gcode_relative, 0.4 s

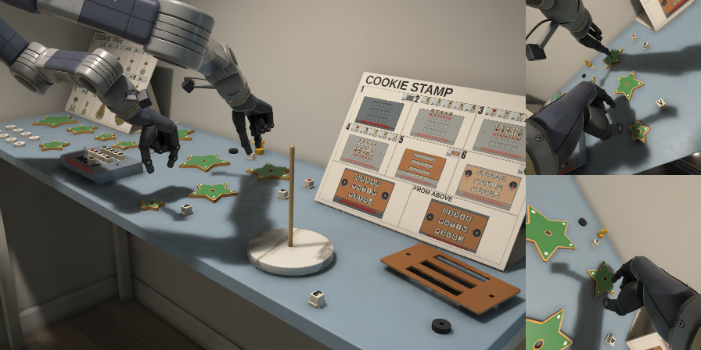R 615 -222 86, 7 -18 -98, 93 37 0, 21, tips 15 22 125, 15 72 125, 6 43 74, -10 40 66, -21 39 59. L 382 -185 87, 0 1 -100, -100 -2 0, 21, tips 15 -22 125, 15 -71 126, 6 -44 75, -10 -40 66, -21 -39 59. Base. Camera -246 -1144 473, 65 67 -34, 72 -70 0

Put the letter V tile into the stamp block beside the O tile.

T1 G91 G1 X43.8 Y-92.3 Z-7.0 A-2.1 B-0.8 C-17.0 S20.9
T2 G91 G1 X-1.8 Y-79.9 Z-30.8 A0.0 B0.0 C0.0 S20.2
